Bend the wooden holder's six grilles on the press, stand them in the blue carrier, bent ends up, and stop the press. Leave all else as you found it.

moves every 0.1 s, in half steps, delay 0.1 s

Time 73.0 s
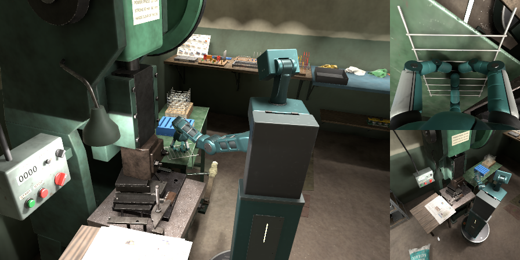C528 R484738622497600499481499402015t500484637i514508636m487508637e530687559

hold
hold
Rt500502500i498499500m501500501
Rt500505500i496498500m504498500
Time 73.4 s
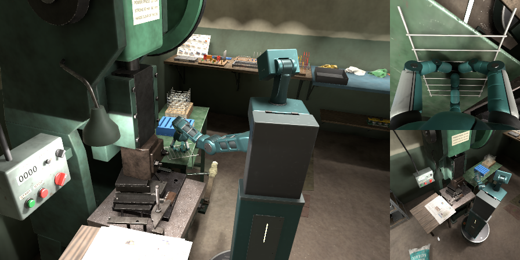C528 R485738622497600499481499402016t500484637i514508636m486508637e530687559

Rt500505500
Rt500505500i496498500m504498500
Rt500505500i496498500m504498500
Rt500505500i496498500m504498500
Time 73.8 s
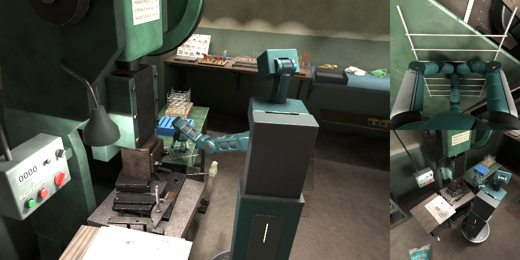C528 R484738622497600499481499402006t500489637i511506636m490506636e530687559

Rt500505500i496498500m499500500
Ri496497500
Rt500502498i497499498m504498498
Rt500503497i496498496m506496497
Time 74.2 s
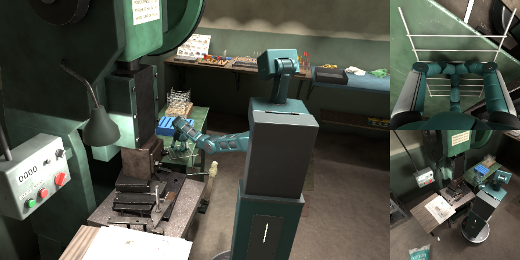C528 R485738622497600499481499402001t500493638i507504637m490506637e530687559

R501504498
R501492498t500504497i496497496
R501476498m506496497
R500464500
